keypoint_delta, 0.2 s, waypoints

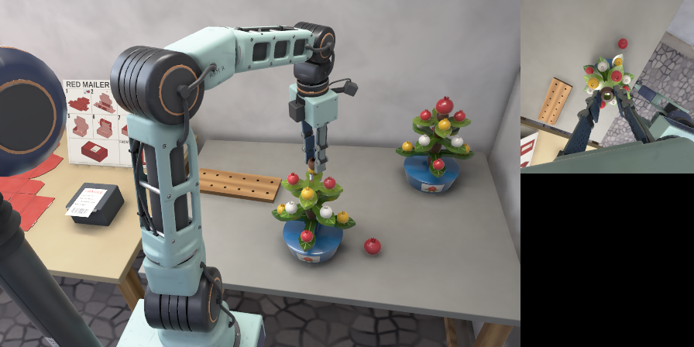R 67 592 737, 1 100 0, 47 0 -89, 30. Base. Camera 890, -6 64 76, 99 10 0

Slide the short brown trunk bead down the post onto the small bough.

R492512495504500493496500508 B500500500
